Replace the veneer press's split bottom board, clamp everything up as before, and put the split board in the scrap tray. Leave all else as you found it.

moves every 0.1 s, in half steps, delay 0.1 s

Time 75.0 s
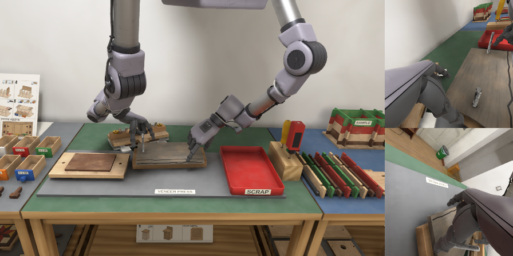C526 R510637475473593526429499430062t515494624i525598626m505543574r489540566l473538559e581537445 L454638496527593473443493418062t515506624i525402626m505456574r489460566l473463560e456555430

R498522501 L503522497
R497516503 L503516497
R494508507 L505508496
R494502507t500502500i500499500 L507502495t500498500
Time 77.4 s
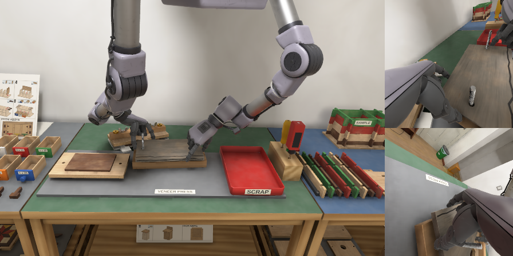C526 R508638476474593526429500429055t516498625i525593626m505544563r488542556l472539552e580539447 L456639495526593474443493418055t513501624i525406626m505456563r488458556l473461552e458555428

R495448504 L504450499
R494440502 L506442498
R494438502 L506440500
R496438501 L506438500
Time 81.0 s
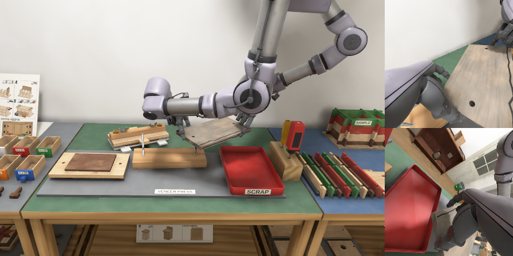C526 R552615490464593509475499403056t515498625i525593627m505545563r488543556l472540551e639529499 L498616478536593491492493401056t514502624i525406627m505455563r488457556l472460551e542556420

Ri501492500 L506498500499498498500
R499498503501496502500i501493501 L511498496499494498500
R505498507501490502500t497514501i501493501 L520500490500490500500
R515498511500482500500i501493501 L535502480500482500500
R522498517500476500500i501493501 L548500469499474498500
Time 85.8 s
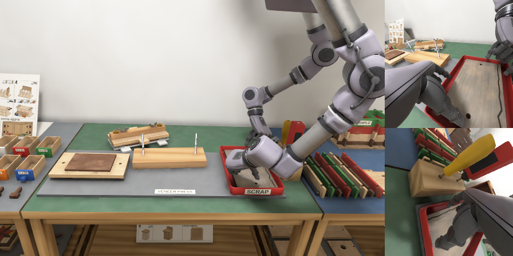C526 R573642498472595487564509424053t515500625i525593626m505544564r488542557l472540552e627543514 L551638451529589535577501436064t516508624i525403626m505457568r488459559l472461554e599535398

R501476497t500498500m500500506r500499506l500499505 Lr500501505l500501504
R500480500m500499505 Ll500501503
R500488500i500501500r500499504 Lr500500502
Rm500500502 Lm500500501
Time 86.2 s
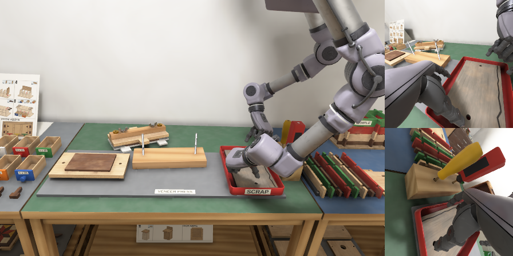C526 R573637497472595487564509424058t515496625i525595626m505544572r489541564l473538558e630541513 L551637451529589536577501436065t515508624i525400626m505457573r489460565l473462559e600534398

Rl500500501
hold
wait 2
B501501498
B503505493
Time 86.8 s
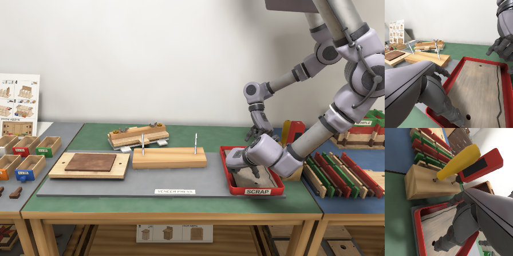C526 R573637497472595487564509424058t515496625i525596626m505544574r489540566l473538559e630541513 L551637451529589536577501436065t515508624i525400626m505457574r489460566l473462560e600534398

B507512486
B511518478
B515523471
B518528464
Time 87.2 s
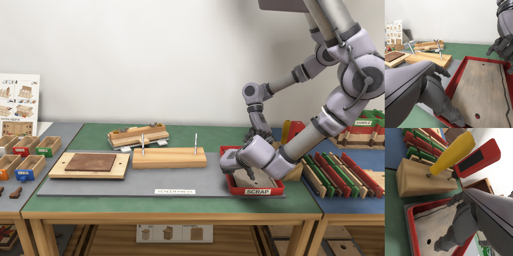C526 R569637492471595488560509421058t515496625i525596626m505544574r489540566l473538559e628541508 L545637448531589534573501432065t515508624i525400626m505457574r489460566l473462560e593534393

B522534458
B525539451
B528542446
B531546440
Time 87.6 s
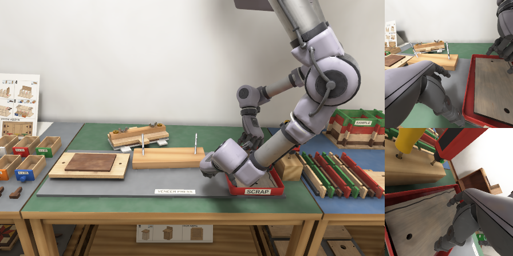C526 R559637482470595492549509413058t515496625i525596626m505544574r489540566l473538560e619541490 L528637440535589530563501423065t515508624i525400626m505457574r489460566l473462560e570534381

B534550435
B536553433
B538555429
B540557425
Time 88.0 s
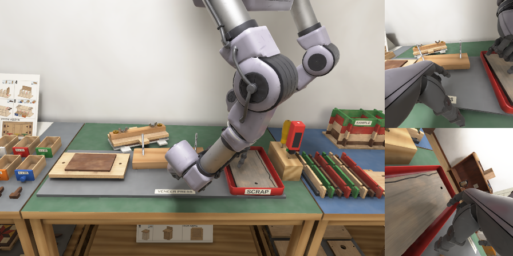C526 R543637470469595498534509406058t515496625i525596626m505544574r489540566l473538560e602541466 L507637435540589523549501413065t515508624i525400626m505457574r489460566l473462560e534534368

B541559423
B542560423
B541559424
B541559423
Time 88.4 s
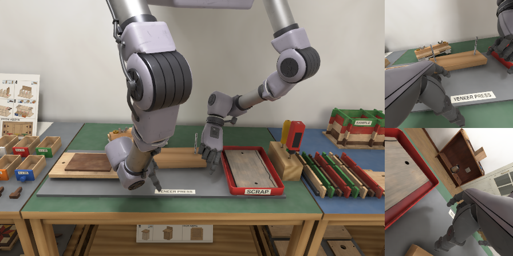C526 R516637459469595506509509401058t515496625i525596626m505544574r489540566l473538560e576541442 L472637434544589512525501403065t515508624i525400626m505457574r489460566l473462560e487534363

B541558423
B540557425
B537554430
B535552433
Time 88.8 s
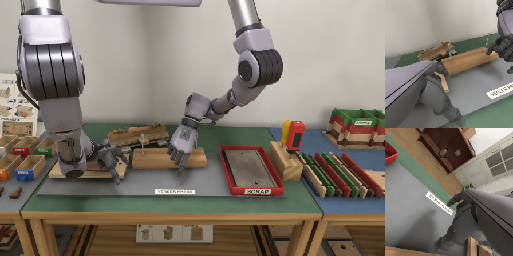C526 R491637455471595513486509401058t515496625i525596626m505544574r489540566l473538560e545541424 L442637440546589502503501400065t515508624i525400626m505457574r489460566l473462560e440534368

B534550436
B531546441
B528541446
B525537452
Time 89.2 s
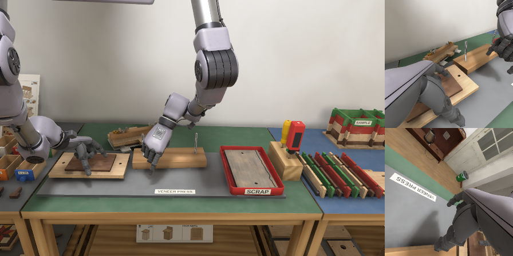C526 R470637455474595518468509406058t515496625i525596626m505544574r489540566l473538560e516541416 L419637451545589493484501401065t515508624i525400626m505457574r489460566l473462560e402534380

B521533458
B517527465
B514522472
B510516480
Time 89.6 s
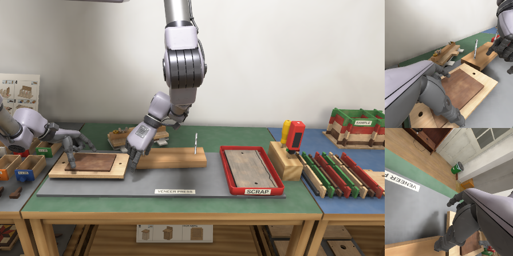C526 R456637458477595521456509410058t515496625i525596626m505544574r489540566l473538560e496541413 L405637460544589488472501404065t515508624i525400626m505457574r489460566l473462560e379534393

B507511487
B503505494
hold
hold
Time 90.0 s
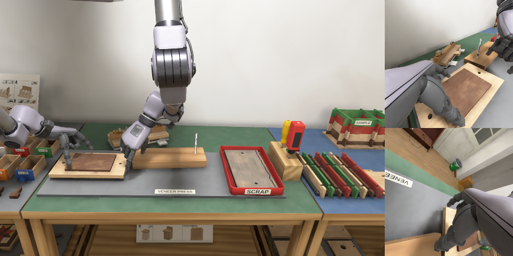C526 R453637459477595522453509412058t515496625i525596626m505544574r489540566l473538560e489541412 L402637463544589486469501405065t515508624i525400626m505457574r489460566l473462560e371534398

hold
hold
R493500498501504502500t500498500i500502500 L493500505501504502500t500497500i500502500
R485500495499510503500 L484500513499510503500t500495501i500506501m500500499
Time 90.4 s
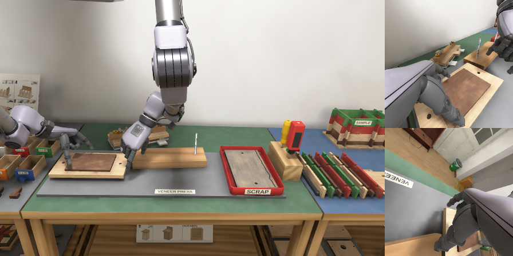C526 R453637459477595521453509412058t515496625i525596626m505544574r489540566l473538560e489541412 L402637462544589486469501405065t515508624i525400626m505457574r489460566l473462560e371534397

R470500490498518505500 L470500527498518505500t500499500i500502500m500499500
R457498489499526509500 L459500539499526509500t499500500m500499500
R449498485500532511500 L452500547498532511500m500500501
R448500482498534511500 L447502546498534511500i500499500
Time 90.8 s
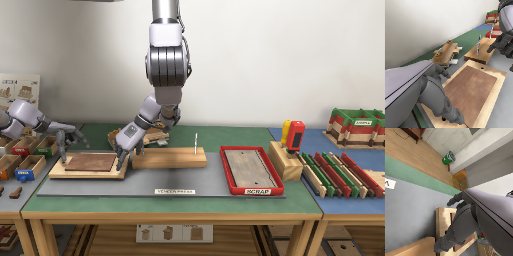C526 R446637457476594525440505421062t515494624i525598626m505544574r489540566l473538560e486539410 L395637469536591479454498411062t515506625i525403626m505456574r489460566l473462560e363538401

R457504482497530510500 L452506542497530510500
R467510483498524507500 L460510535498524507500
R487516488500514504500 L475516523499512503500
R500520489 L484522515
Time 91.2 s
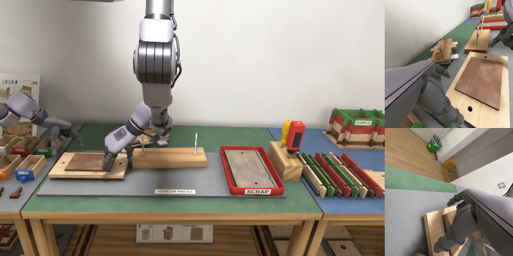C526 R437638454476593528424500435062t515494624i525598626m505544574r489540566l473538560e480537406 L385639477525593472437493422062t515506625i525402626m505456575r489460566l473462560e352543411

R507514495 L495516508
hold
hold
hold
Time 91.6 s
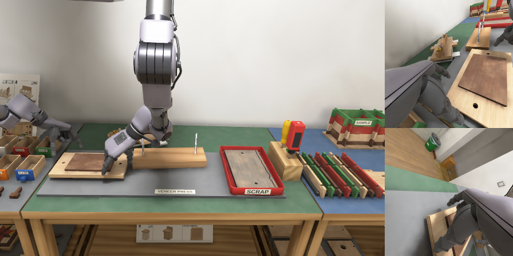C526 R438640453476593528424500435062t515494624i525598626m505544574r489540566l473538560e480537407 L383641478525592471437493423062t515506625i525402626m505456575r489460566l473462560e351545415

hold
hold
R500508500 L501508497
R498518501 L501516497
R498524501 L502524499
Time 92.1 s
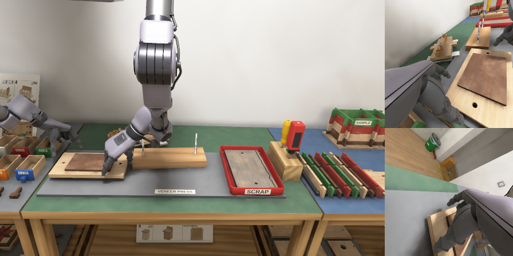C526 R438642453476593528424500435062t515494624i525598626m505544574r489540566l473538560e480538407 L383643478525592471437493423062t515506625i525402626m505456575r489460566l473462560e351545415

R498526501502498499500 L502526499
R498522501 L503522497
R496514501 L503514497
R495506504 L504506494
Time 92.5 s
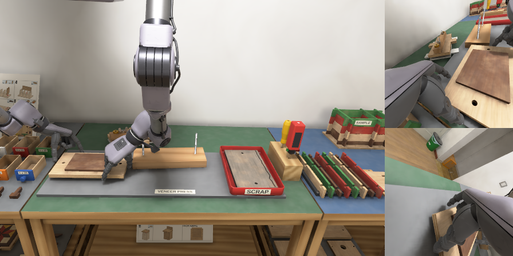C526 R437647453475593529424500434062t515494624i525598626m505544574r489540566l473538560e479540410 L384647478525592471437493423062t515506625i525402626m505456575r489460566l473462560e353547418

R494502507t500501500i500498500 L506502493t500499500i500501500
R496500506t500505500i499495500 L504500494t500496500i499505500
R497500503t500501500 L503500497
Rt500499500i500496500 Lt500496500i499504500
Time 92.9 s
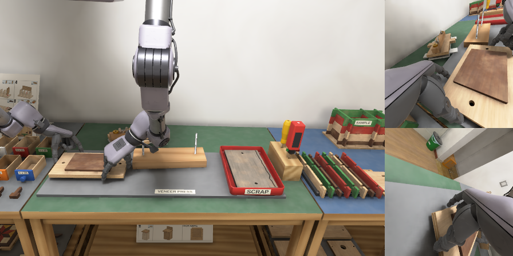C526 R436647454476593529424500435058t515496624i525594626m505544574r489540566l473538560e478541411 L385648476525593472437493423059t515504625i525405626m505456575r489460566l473462560e354547418

R496500501t500501500i500501500 L503500497t501497501i500502501m500500499
R497500503t500507501i500497501m500500499 Lt501493501i499506501m500500497r500500498l500500498
Rt500513502i500492501m500500497r500500497l500500498 L504500499500502500500t501488502i499511501r500500497
Rt499515502i499488501 Lm500500497l500500497
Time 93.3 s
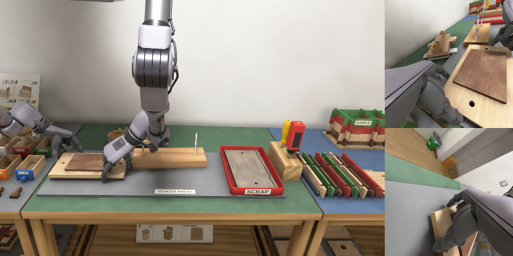C526 R436647454476593528424500435059t516495624i525594626m505544574r489540566l473538559e478541411 L385648476525593472437493423057t514503625i525406626m505456573r489460565l473462559e354547417

Rm500500497r500500497l500500497 Lt502488502i499510501m500500497r500500497
R496494501m500500497r500500497 L503494497t504488501m500500497r500500497l500500498
R496486501m500500497l500500498 L503486497m500500497l500500498
R497482503t498513501m500500497r500500497l500500498 L503482497m500500497r500500497l500500498
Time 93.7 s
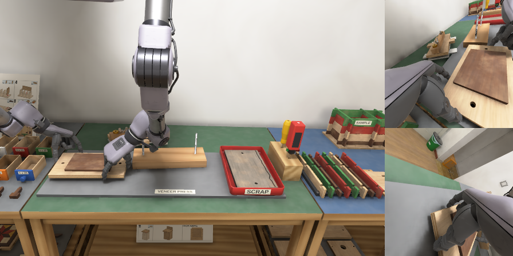C526 R436647454476593528425500434057t516496625i525592626m505544570r489540562l473538557e478541411 L385648476525593472437493423054t513502625i525408626m505456570r489460561l473462556e354547417

R497484503 L504484499
R497490503m500500497r500501497l500500498 L504490499t505489501i499509500m500500497r500499497l500499498
hold
Ri500490500m500500497r500501498l500501498 Lm500500497r500499498l500499498
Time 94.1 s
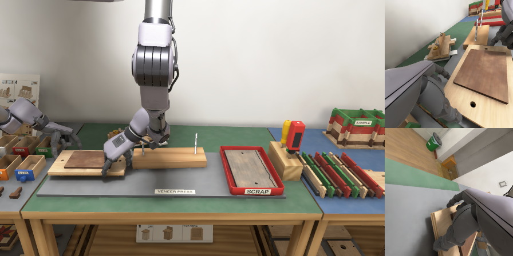C526 R436644454476593528425500434057t516496625i525592626m505544566r488541559l473538554e478539409 L385645476524593472437493423054t513502625i525409626m505456566r488459558l473462554e354546415

hold
R496496501i500490500m500501498r500501498l500501498 L504496499
R496484501 L504486499t505487502m500499499r500498499l500499499
R499470503 L504472499
R507446508t497513501i500491501m500501499r500501500l500501499 L513446501
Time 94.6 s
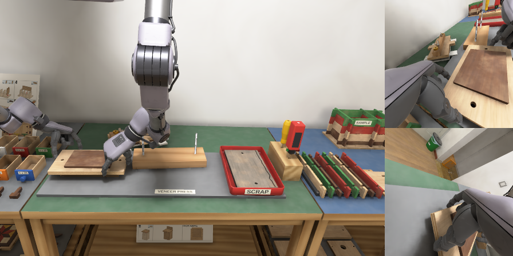C526 R436643454476593528425500434057t516496624i525591626m505544564r488542556l473539552e479539409 L385644476525593472437493423055t513502624i524409626m505456564r488458556l473461552e353545415

R518424512t498514501i500491501r500501500 L524424506498498501500
R528408517501500502500 L533408509
R536404520501498502500 L541406512499498498500t505488501l500499499
R554416528 L559418520499498498500
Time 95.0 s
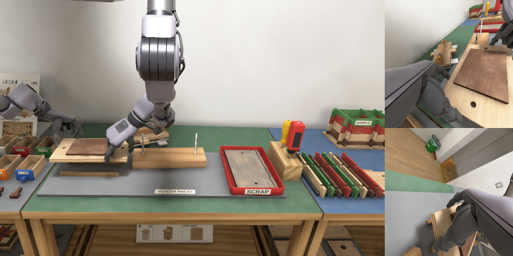C526 R440628456476593528425500434057t516497624i525592626m505545563r488543556l472540551e483533402 L389629478524593472437492423055t513502625i524409626m505455563r488457556l472460551e352541408

R570438537501496502500 L577438526499496498500
R581466542501496502500 L586466529499496498500
R578486541501496502500 L582486528499496498500
R559498531 L564496522499496498500
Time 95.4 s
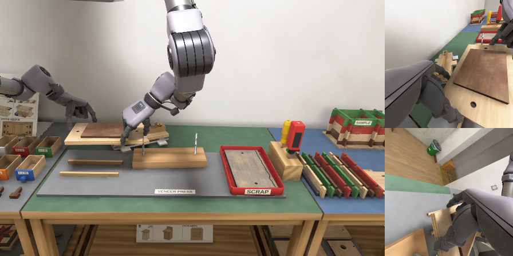C526 R454615462475593527427500432057t516496624i525592626m505545563r488543556l472540551e503530404 L403616483525593473439493421055t513502625i524409626m505455563r488457556l472459550e363541406

R534498521 L539498513
R511498511500500500500t497513501i500491500 L517498504
L509498501
hold
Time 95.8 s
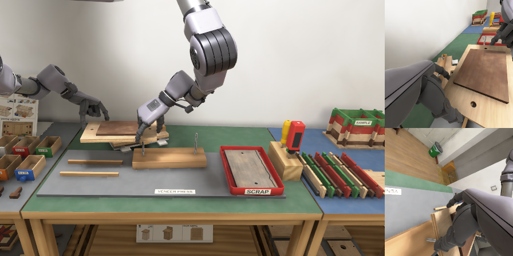C526 R464615466474593527427500431057t515496624i525591626m505545563r488543556l472540551e513530409 L412616486525593473440493420055t513502625i524409626m505455563r488457556l472459550e374542408

hold
Ri500492501 B500499500
B501492500
B503479500
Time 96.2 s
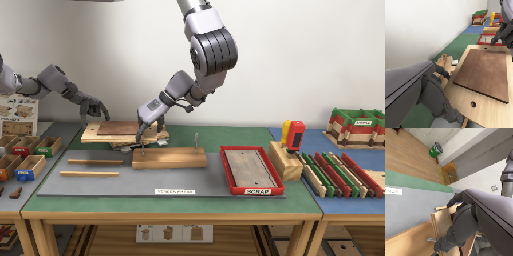C526 R464615467475593527428500431057t515496624i525591626m505545563r488543556l472540551e513530410 L412616486526593473440493420055t513502625i524409626m505455563r488457556l472459550e374542408

Lt506488502i498507501 B506464500
B508453500
B509444500
B509442500
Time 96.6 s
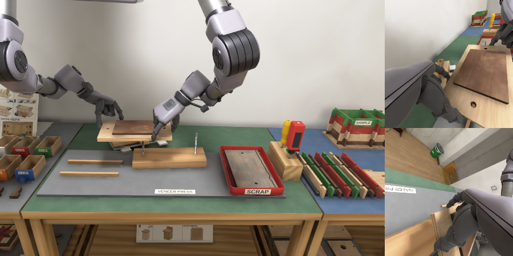C526 R480615470475593527428500431057t515496624i525591626m505545563r488543556l472540551e526530412 L428616490526593473440493420055t514502625i524409627m505455563r488457556l472459550e388542411

B508443500
B508450500
B506459500
B504472500
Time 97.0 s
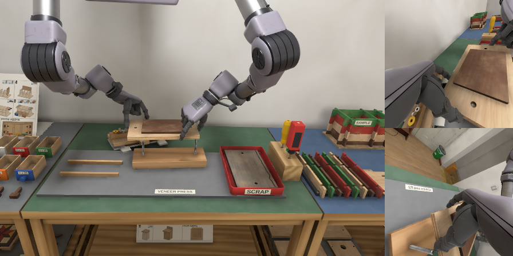C526 R504615475475593527428500431057t515496624i525591626m505545563r488543556l472540551e551530417 L452616494526593473440493420055t514502625i524409627m505455563r488457556l472459550e412542416

B502488500
Ri501492500
Ri501492500
Ri501492500
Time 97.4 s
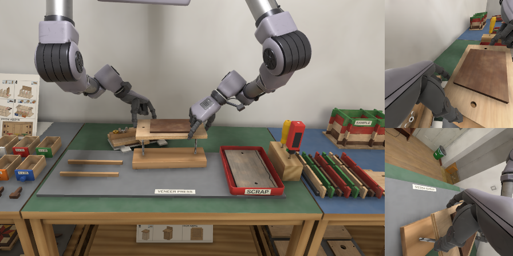C526 R509615476474593527428500431057t515496624i525591626m505545563r488543556l472540551e558530419 L457616496525593473440493420055t514502625i524409627m505455563r488457556l472459550e419542417

Ri501492501
Rt497514502i501492501
Ri501492501
Ri501492500
Ri501492500
Ri501492500
Ri501492501
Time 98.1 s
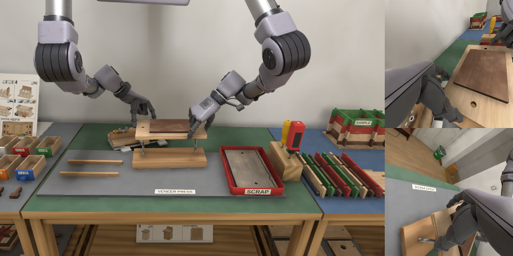C526 R509615476475593527427500431057t515496625i525591626m505545563r488543556l472540551e558530419 L457616495526593473440493420055t514502625i524409627m505455563r488457556l472459550e419542417

R494500502i501492501 L503500501
R492502501503502501500i501492501 L501502502
R490504502i501492500 L501504502500502500500t506487501i498507500
R494506502i501492500 L502506499
R495504504i501492500
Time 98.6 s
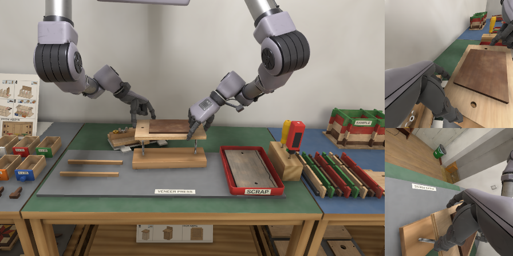C526 R508616476475593528427500432057t515496625i525591626m505545563r488543556l472540551e557530418 L456616496525593473440493421055t514503625i524409627m505455563r488457556l472459550e419542418

Ri501492501 L504502499
Ri501492501
Ri501492501
Ri501492501
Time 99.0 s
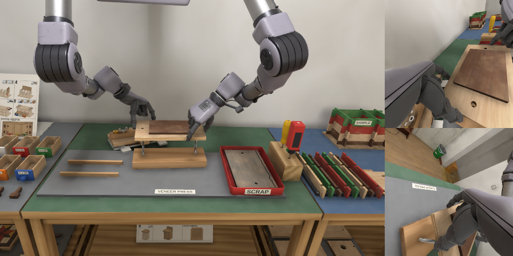C526 R508616476475593528427500432057t515496625i525591626m505545563r488543556l472540551e556530419 L456617496525593473439493421055t514502625i524409626m505455563r488457556l472459550e418543418

R496502501i501492501 L504502499
R496508501503500501500i501492500 L504508499
R494510502i501492500 L504512500
R494510502i501492500 L504512499
R497510503t496514501i500492501 L504512499
